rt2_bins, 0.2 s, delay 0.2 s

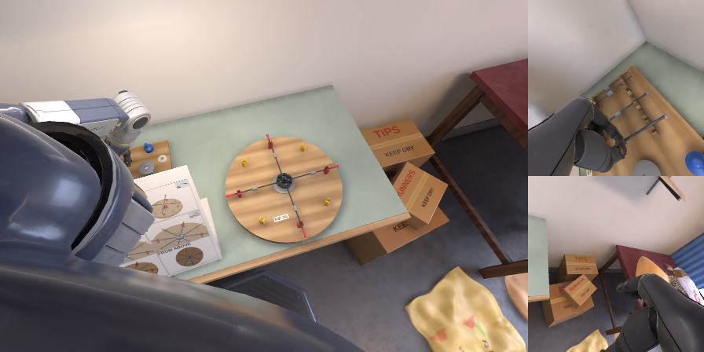R 362 -400 1253, 0 0 -100, 100 0 0, 96, tips 15 -12 123, 21 106 124, 4 106 125, -13 107 122, -28 104 102. L 262 573 851, 0 0 -100, 66 -75 0, 0, tips 15 -37 124, 16 -55 126, 7 -44 69, -10 -40 61, -21 -39 55. Base. Head 25 62. Camera 90 28 1506, 42 20 -88, 42 -91 0

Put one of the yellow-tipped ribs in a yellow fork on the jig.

0 128 128 128 128 128 128 0 128 128 128 128 128 128 128 128 128 128 128 128 128 128 128 149 94 135 130 129 114 255 128 128 128 128 128 128 128 128 127 128 128 128 128 128 127 128 128 128 128 128
